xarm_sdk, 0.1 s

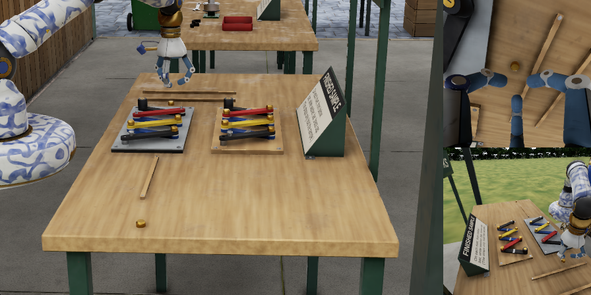R 428 490 921, 0 0 -100, 22 97 0, 32, tips 0 -24 133, 21 12 132, -21 12 133. Base. Camera 666 -1667 1491, -4 94 -34, 100 4 0
arm.set_servo_cartesian([428.1, 490.1, 920.8, 180.0, 0.2, 167.1])
arm.set_gripper_position(192)
arm.move_thumb(0.0, -24.4, 132.9)
arm.move_index(20.6, 12.1, 132.2)
arm.move_middle(-20.8, 11.6, 132.7)
base.move(0.0, 0.0, 0.0)

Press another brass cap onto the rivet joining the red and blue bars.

arm.set_servo_cartesian([426.3, 490.9, 909.1, 180.0, 0.2, 174.1])
arm.set_gripper_position(191)
arm.move_thumb(0.0, -24.6, 133.0)
arm.move_index(20.6, 12.2, 132.1)
arm.move_middle(-20.8, 11.5, 132.8)
